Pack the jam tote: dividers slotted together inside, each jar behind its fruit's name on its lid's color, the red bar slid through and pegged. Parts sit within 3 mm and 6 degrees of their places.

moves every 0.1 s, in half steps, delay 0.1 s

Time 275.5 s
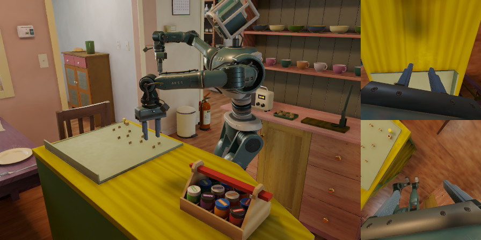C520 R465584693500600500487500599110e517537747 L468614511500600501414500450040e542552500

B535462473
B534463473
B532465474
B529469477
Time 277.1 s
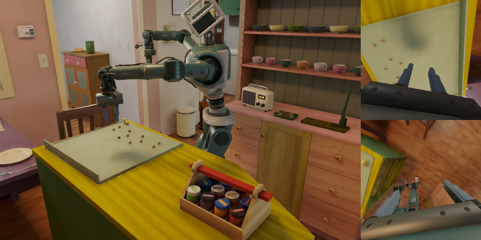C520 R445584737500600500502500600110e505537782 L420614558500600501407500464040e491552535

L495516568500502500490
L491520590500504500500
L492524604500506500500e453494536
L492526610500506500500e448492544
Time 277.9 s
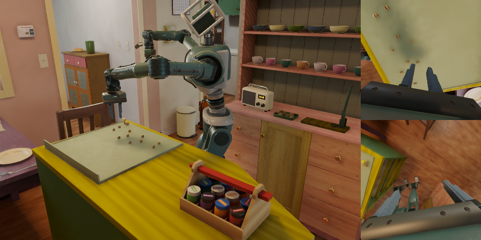C520 R445584738500600500502500600110e505537782 L418623594501600500405501469030e475552548

L492526610500508502500e449504570
L492526612502506500500e451506576
L492526612502506500500
L492526612500506500500
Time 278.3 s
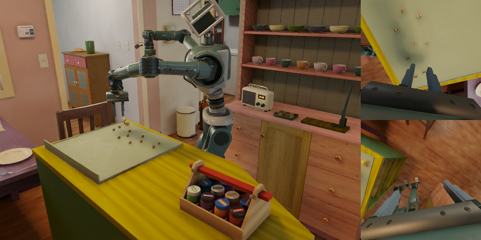C520 R445584738500600500502500600110e505536782 L416628617500600500404500473030e464553563

L492526610500506500500
L494530610500506500500
L494532608500506500500e476522597
L494532592
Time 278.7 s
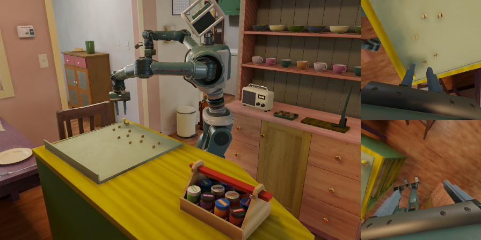C520 R445584738500600500502500600110e505536782 L414635642501600500402501478030e455559587

L495532574502502502500
L498528544502502502500
L499522518
L498514504
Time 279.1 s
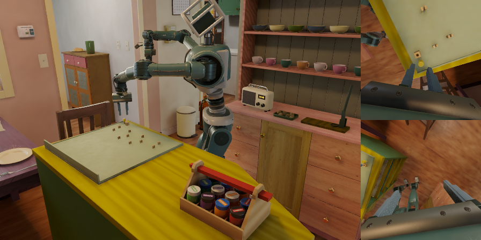C520 R445584738500600500502500600110e505536782 L413641656500600500402500480030e453564597

hold
L500502500
hold
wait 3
L500500498
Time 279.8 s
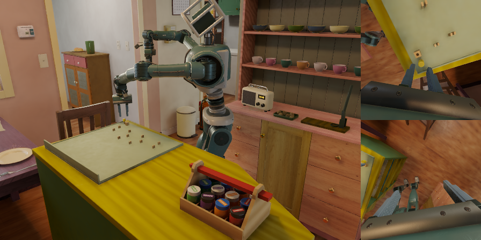C520 R445584738500600500502500600110e505537782 L413642656500600500402500480030e453564597

hold
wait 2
L502506498
L502514498
L502524498
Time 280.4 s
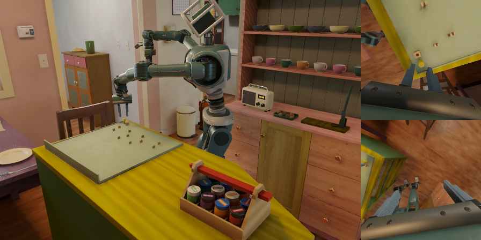C520 R445584738500600500502500600110e505537782 L413643655500600500402500480030e453565596

L500528500
L500526500
L498520500
hold
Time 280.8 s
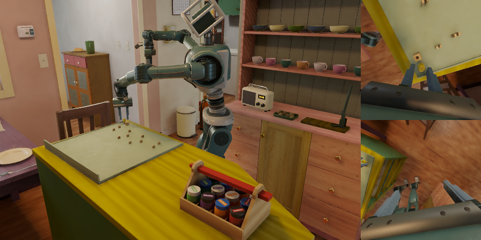C520 R445584738500600500502500600110e505537782 L413648655500600500402500480030e453567597

L500504500
hold
L502500500500500500478
hold
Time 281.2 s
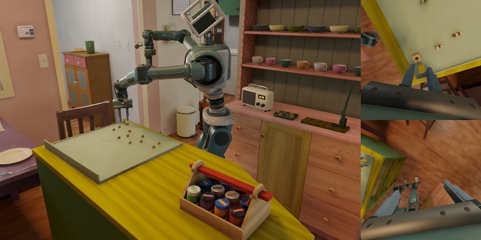C520 R445584738500600500502500600110e505537782 L413649656500600500402500480026e453568597

hold
hold
hold
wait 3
L500490500
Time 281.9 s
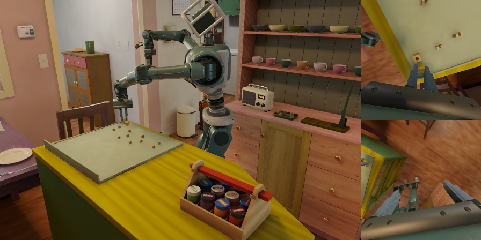C520 R445584738500600500502500600110e505537782 L413649655500600500402500480015e453568597

L500478500
L500456498e498470494
L500440490e499460486
L505436462500498500500e504456456
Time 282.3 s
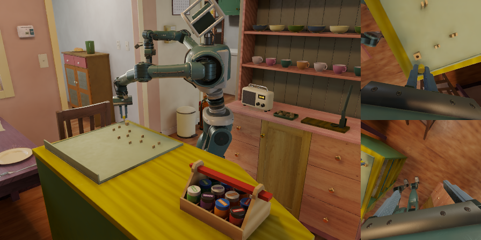C520 R445584738500600500502500600110e505536782 L413643655500600500402500480015e453565596

L511444428e511456426
L514458405500494500500
L516470397500492498500
L518482393498492498500
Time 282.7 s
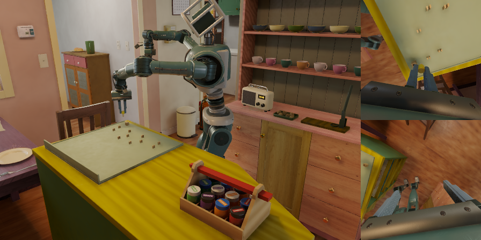C520 R445584737500600500502500600110e505536782 L416632640500600501403500477015e456556583

L518486391498490500500
L518488391498490500500e543484414
L520490391500490498500e549484418
L522488393500490500500
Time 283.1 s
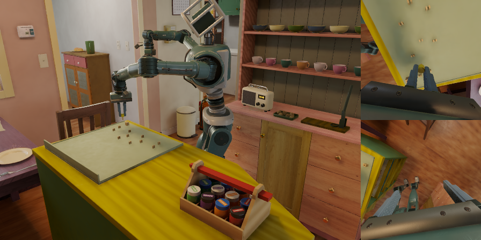C520 R445584737500600500502500600110e505537782 L420629615500600500405500470015e466552559

L524490393500490500500
L526488395498490500500
L528488395498490498500
L532488395498490498500
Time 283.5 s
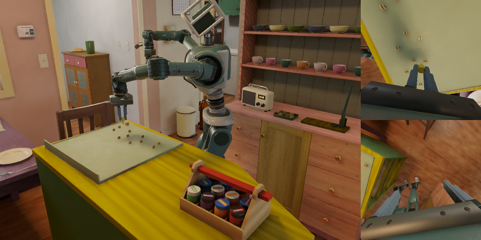C520 R445584737500600500502500600110e505537782 L425627595500600500407500464015e476552547

L534488395500490500500e576500441
L536486397500488500500
L540486400500488500500
L542488398498490498500
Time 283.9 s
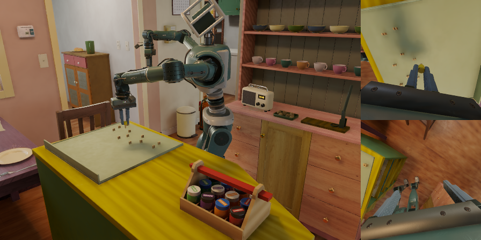C520 R445584737500600500502500600110e505537782 L432624574500600501410500456015e492553535

L546488398498490498500
L548486400498490500500
L550486404500490500500
L552486404500488500500
